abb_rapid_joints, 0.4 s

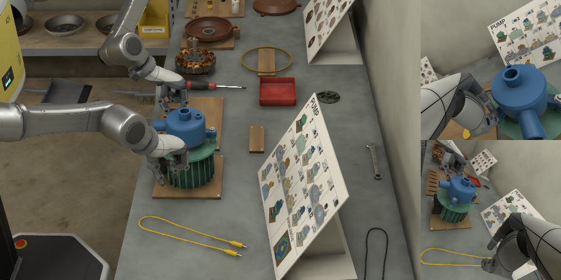R joints 94 90 -106 123 93 -29 5, 582 -327 226, 0 0 -100, 71 70 0, 9, tips 16 32 134, 17 69 136, 7 47 81, -11 44 71. L joints 93 40 -103 130 46 -83 139, 556 16 171, 3 -11 -99, -96 -30 1, 0, tips 17 -40 133, 17 -63 133, 7 -47 71, -11 -44 62. Torso joints 728. Base. Camera 798 -1569 1246, -7 80 -59, 100 6 -4
T_ROB_R: MoveAbsJ [94.1,90.1,-105.9,123.2,93.0,-29.1,4.6], vmax, fine, tool0;
T_ROB_R: g_MoveTo 9.3;
T_ROB_R: Set_thumb [15.6,32.5,134.5];
T_ROB_R: Set_index [16.5,68.7,135.6];
T_ROB_R: Set_middle [7.1,47.4,80.6];
T_ROB_R: Set_ring [-11.0,43.7,71.0];
T_ROB_L: MoveAbsJ [93.2,39.8,-102.8,129.6,46.3,-83.3,138.5], vmax, fine, tool0;
T_ROB_L: g_MoveTo 0.0;
T_ROB_L: Set_thumb [17.0,-40.1,132.6];
T_ROB_L: Set_index [17.3,-62.8,133.4];
T_ROB_L: Set_middle [7.3,-47.3,71.0];
T_ROB_L: Set_ring [-10.7,-44.5,62.3];
Set_torso [727.9];
Set_base [0.0,0.0,0.0];

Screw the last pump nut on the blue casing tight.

T_ROB_R: MoveAbsJ [93.8,90.0,-106.0,123.1,93.0,-28.8,4.4], vmax, fine, tool0;
T_ROB_R: g_MoveTo 9.2;
T_ROB_R: Set_thumb [15.4,32.7,134.4];
T_ROB_R: Set_index [16.4,68.6,135.6];
T_ROB_R: Set_middle [7.1,47.4,80.7];
T_ROB_R: Set_ring [-11.0,43.9,70.5];
T_ROB_L: MoveAbsJ [92.0,43.6,-104.6,130.3,39.0,-74.2,127.4], vmax, fine, tool0;
T_ROB_L: Set_thumb [16.9,-39.6,132.3];
T_ROB_L: Set_index [18.3,-63.5,134.0];
T_ROB_L: Set_middle [7.3,-47.3,71.7];
T_ROB_L: Set_ring [-10.7,-44.5,62.2];
Set_torso [730.6];
Set_base [0.0,-0.1,0.0];
